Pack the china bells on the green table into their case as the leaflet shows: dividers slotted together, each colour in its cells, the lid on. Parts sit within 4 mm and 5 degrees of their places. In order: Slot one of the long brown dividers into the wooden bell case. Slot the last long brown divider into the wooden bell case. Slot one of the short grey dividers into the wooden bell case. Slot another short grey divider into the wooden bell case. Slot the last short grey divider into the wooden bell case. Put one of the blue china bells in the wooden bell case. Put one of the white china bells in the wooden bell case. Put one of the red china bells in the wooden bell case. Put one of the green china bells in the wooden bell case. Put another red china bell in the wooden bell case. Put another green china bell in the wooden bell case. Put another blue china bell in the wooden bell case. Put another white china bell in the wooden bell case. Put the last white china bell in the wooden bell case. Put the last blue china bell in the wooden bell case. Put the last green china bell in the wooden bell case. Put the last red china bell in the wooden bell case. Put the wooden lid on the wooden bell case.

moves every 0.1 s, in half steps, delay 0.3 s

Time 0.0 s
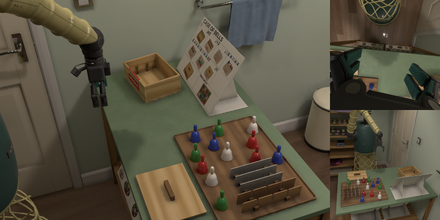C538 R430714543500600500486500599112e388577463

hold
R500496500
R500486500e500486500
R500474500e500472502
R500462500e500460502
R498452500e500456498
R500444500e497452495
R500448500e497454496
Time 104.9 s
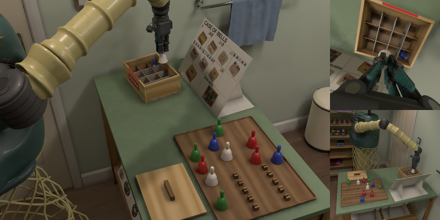C538 R484733661500600499453501588009e469614559

hold
hold
hold
hold
hold
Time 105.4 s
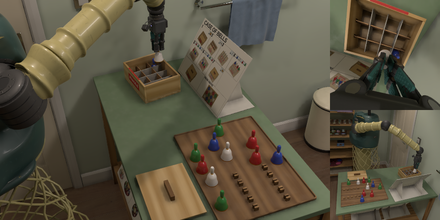C538 R480734666500600500453500588009e466617563

hold
R500500498
hold
hold
R500498500
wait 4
R498516498
R498536498500502500500
R498554498
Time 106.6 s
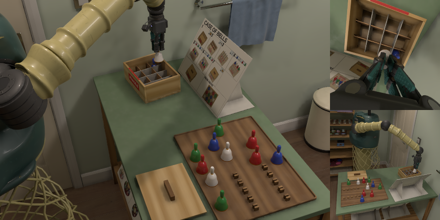C538 R480734666500600500453500588009e466617563

R500560500
R500564500e502546512
R500564500e504548509
R500558500e504542507
R500550500
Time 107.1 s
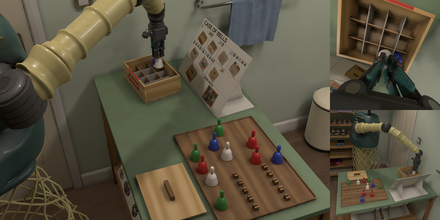C538 R480746666500600500453500588009e466626565

R500534498
R500518498
hold
R498504500
hold
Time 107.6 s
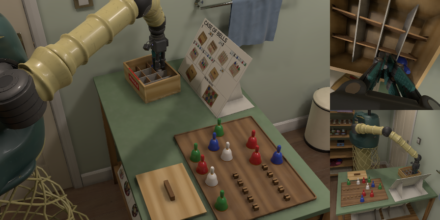C538 R480759666500600500453500588009e466634567

hold
R498504500500500500511
hold
hold
R500500500
hold
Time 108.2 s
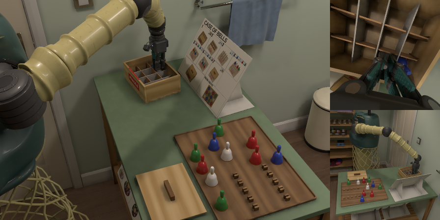C538 R480759666500600500453500588013e466634567

hold
hold
R500478500
R500454500
R500430498
R503422493
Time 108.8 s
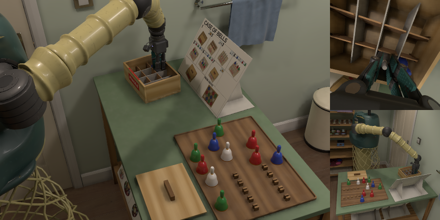C538 R480759666500600500453500588020e466633567

R522434471e524444466
R541454444500500500503
R559476422
R565488413498500502503
R565496411e554470436
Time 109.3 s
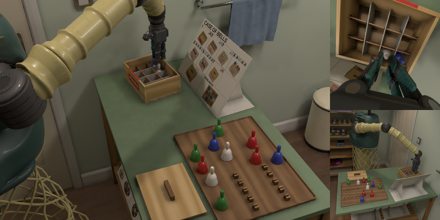C538 R482743663501600500453500588020e468621563

R567500410e552474434
R569502410e548476435
R569500410500500500504e546478437
R565500411e543478434
R565502409e541484434
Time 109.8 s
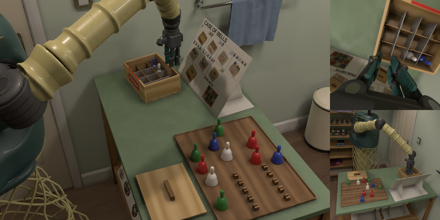C538 R500740638500600500453500588024e484609543

R567502410e541486432
R569502410498500500503e539490433
R567500412e537490431
R565500411e535494431
R567500410e532494430
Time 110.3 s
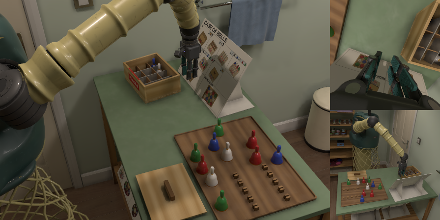C538 R517741616500600501453499588028e493604528

R565502411500500498503e530498430
R567502408e530498428
R567500410e528502429
R567500410498500500500e526504429
R565502411498500500503e524508430
